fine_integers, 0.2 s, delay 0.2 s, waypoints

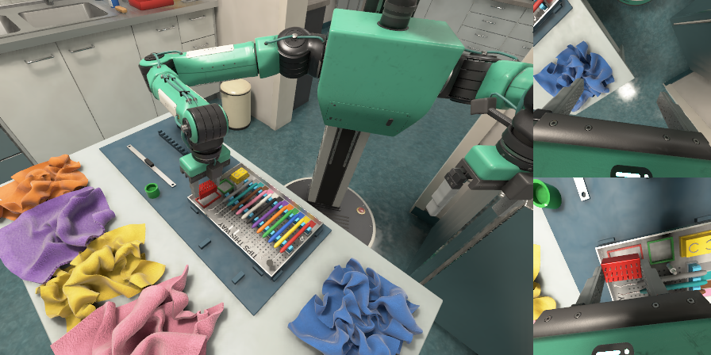R 470 -396 67, -1 -13 -99, -83 55 -7, 53. L 540 127 251, 0 0 -100, -25 97 1, 110. Base. Camera 883 -165 598, -67 -12 -73, -22 97 5
46954,-39649,6724,14454,-27116,1684,5316,53965,12716,25130,3947,-31128,-86,11000,0,0,0

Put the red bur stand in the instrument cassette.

46638,-39629,5209,15149,-26709,1809,4319,53983,12740,25120,3947,-31127,-84,11000,-5,4,0
